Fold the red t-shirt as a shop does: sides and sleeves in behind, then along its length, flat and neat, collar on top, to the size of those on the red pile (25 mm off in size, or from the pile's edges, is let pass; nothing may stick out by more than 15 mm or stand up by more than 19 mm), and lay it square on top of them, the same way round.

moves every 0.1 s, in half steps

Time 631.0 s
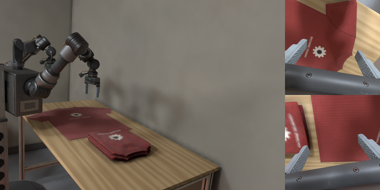C513 R425604667500600500424500565110e412516605 L336594716500600500424500565110e295527763

hold
B500500494
B500500479
R501500498 B500500461
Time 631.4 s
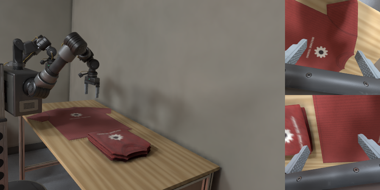C513 R425604662500600500427500568110e411516602 L338594715500600500427500568110e298527763

B500500450
R501500494 B500500447
B500500455
B500500469
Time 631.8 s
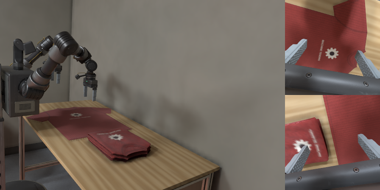C513 R426604641500600500438500578110e403516585 L348594706500600500438500578110e315527761

hold
R499500506
hold
hold
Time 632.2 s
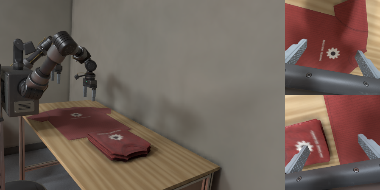C513 R426604641500600500438500579110e401516583 L348594707500600500438500579110e317527761

hold
hold
hold
R502498496502502501500
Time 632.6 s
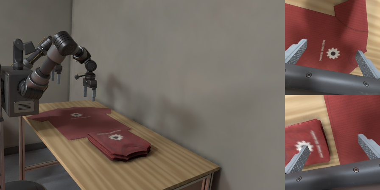C513 R426604641500600500438500579110e402516583 L348594707500600500438500579110e317527761

R506494492504504502500
R510492485505506503500
R514490478508508502500
R518488471512510504500
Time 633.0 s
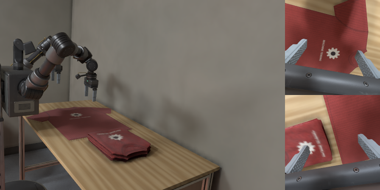C513 R428602637498600505442495582110e401518578 L348594707500600500438500579110e317527761

R518488467512512507500e492520448
R520490463514512508500e490524442
R523490458519512508500e492532434
R522494455521514511500e493542428
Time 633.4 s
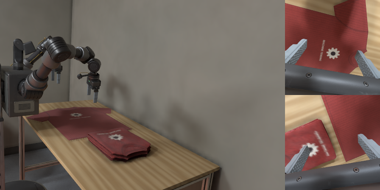C513 R432600630494599516449483585110e400524565 L348594707500600500438500579110e317527761

R521498452525514513500e494552426
R519504451526514514500
R517510452529512518500
R514518457531510519500
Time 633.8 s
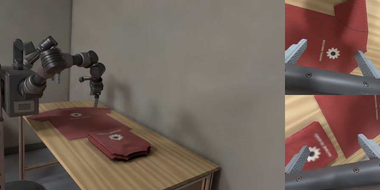C513 R437601619484590540463457582110e399538549 L348594706500600500438500579110e317527761

R513526466534508521500
R511534476536504522500
R509540487540500523500
R506544501541496524500
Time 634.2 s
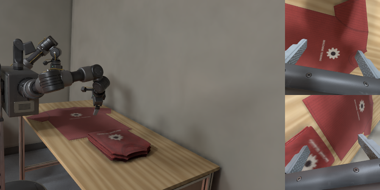C513 R439609614471572563474430567110e402560537 L348594706500600500438500579110e317527761

R504546518541494524500
R500548534541490524500e540618506
R497546553541484524500e552622526
R495540572541478524500
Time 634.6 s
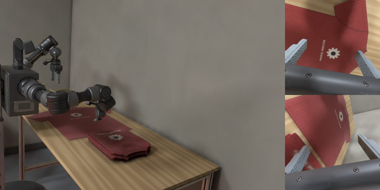C513 R439619623454543578484410540110e410585537 L348594706500600500438500579110e318526761

R490536586540476523500e565612564
R488522598539474521500e564590580
R482512610535470519500e569572600
R477500619531468514500e572554616
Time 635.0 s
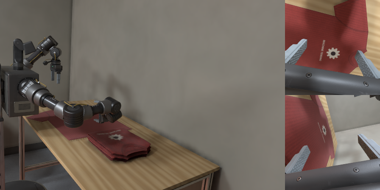C513 R437623641436516575493401514110e425605554 L348594706500600500438500579110e317527761

R471492625527466510500e567534629
R465486624521466507500
R462484613514468499500
R464490597505472487500
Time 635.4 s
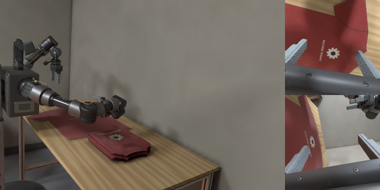C513 R429620670417502555495400496110e438609583 L348594707500600500438500579110e317527761

R470498577499476477500
R480502559495480470500
R488504548493482467500
R495502538492484464500
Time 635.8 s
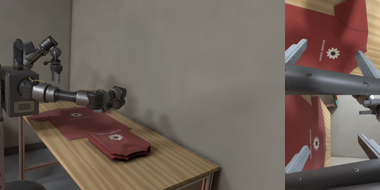C513 R425620681412519543477403497110e443594603 L348594707500600500438500579110e317527761

R503498529491486461500e499412556
R512496520489488462500e494406549
R518492512489490460500
R528488506491488457500
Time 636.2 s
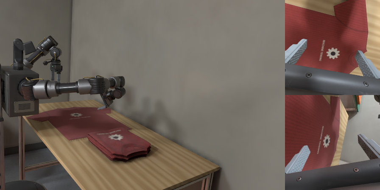C513 R428619686419550532448415500110e442575614 L348594707500600500438500579110e317527761

R537492499493486453500
R549500492499480443500
R562510486505468435500
R570512479507460431500
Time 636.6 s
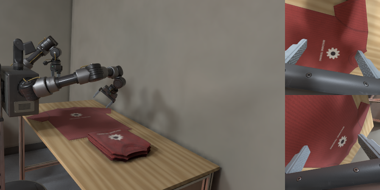C513 R439620684443580520418444486110e436557622 L348594707500600500438500579110e317527761

R573510478504458437500
R569506480501458444500
R567500481500460450500
R560496482498464458500
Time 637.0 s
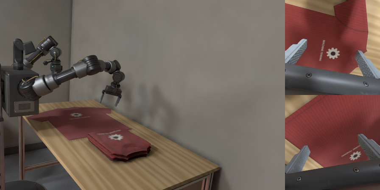C513 R454620680474596509411479460110e431547625 L348594707500600500438500579110e317527761

R552492483495468463500
R547490484495472468500
R539488487494476474500
R532490492495482479500
